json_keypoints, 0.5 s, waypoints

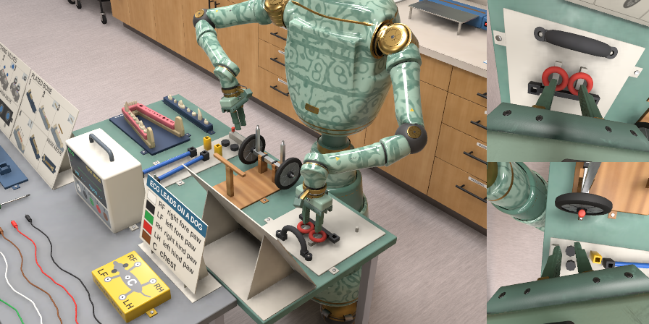R 283 -220 123, -5 25 -97, 97 23 1, 26. L 466 274 51, 0 0 -100, -12 -99 0, 42. Base. Camera 1557 1097 1202, -58 -59 -56, -71 71 -2
{"right": {"points": [289.0, -249.5, 239.2, 260.9, -225.1, 122.8, 305.3, -214.4, 123.3]}, "left": {"points": [466.0, 273.3, 171.0, 462.9, 242.7, 50.9, 470.1, 304.6, 51.2]}, "base": [0.0, 0.0, 0.000]}

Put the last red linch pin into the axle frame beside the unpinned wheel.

{"right": {"points": [267.8, -316.8, 207.7, 229.6, -317.5, 91.7, 255.7, -280.2, 91.9]}, "left": {"points": [466.2, 273.6, 170.8, 463.1, 243.0, 50.6, 470.3, 304.9, 50.9]}, "base": [-0.1, 0.0, 0.000]}
